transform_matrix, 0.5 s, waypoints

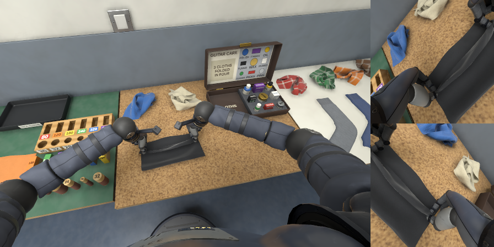R 491 -107 25, -36 -13 -93, 87 31 -38, 0, tips 16 40 123, 17 54 124, 7 45 63, -10 43 56, -22 42 51. L 464 128 26, -37 4 -93, -92 11 37, 0, tips 16 -40 123, 17 -55 125, 6 -45 63, -10 -43 56, -22 -42 51. Base. Head -8 55. Camera 122 -10 691, 57 -8 -82, -14 -99 0
right matrix: -0.335 0.872 -0.357 0.491 0.942 0.310 -0.126 -0.107 0.000 -0.379 -0.926 0.025; gripper: 0.000; thumb: 0.016 0.040 0.123; index: 0.017 0.054 0.124; middle: 0.007 0.045 0.063; ring: -0.010 0.043 0.056; little: -0.022 0.042 0.051
left matrix: -0.114 -0.921 -0.372 0.464 -0.994 0.105 0.043 0.128 0.000 0.374 -0.927 0.026; gripper: 0.000; thumb: 0.016 -0.040 0.123; index: 0.017 -0.055 0.125; middle: 0.006 -0.045 0.063; ring: -0.010 -0.043 0.056; little: -0.022 -0.042 0.051
base: 0.000 0.000 0.000
head: -0.140 0.958

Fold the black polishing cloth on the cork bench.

right matrix: -0.335 0.872 -0.357 0.492 0.942 0.310 -0.127 -0.107 0.000 -0.379 -0.926 0.028; thumb: 0.015 0.034 0.124; index: 0.015 0.060 0.125; middle: 0.006 0.044 0.072; ring: -0.010 0.040 0.065; little: -0.021 0.040 0.058
left matrix: -0.113 -0.921 -0.372 0.465 -0.994 0.105 0.043 0.129 0.000 0.375 -0.927 0.028; thumb: 0.015 -0.033 0.124; index: 0.015 -0.060 0.125; middle: 0.006 -0.044 0.072; ring: -0.010 -0.040 0.064; little: -0.021 -0.039 0.057
head: -0.143 0.957
